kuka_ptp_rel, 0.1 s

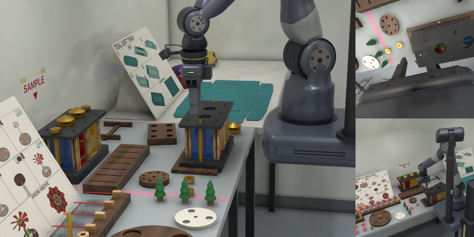R joints -29 19 111 0 50 26, 344 157 183, 0 -1 -100, 5 -100 1, 44. Torso joints 536. Base. Camera 36 1616 620, 23 -93 -30, -97 -23 -3

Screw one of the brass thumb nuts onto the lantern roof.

PTP_REL {A1 -1.91, A2 3.74, A3 -1.26, A4 0.50, A5 -2.26, A6 0.93}
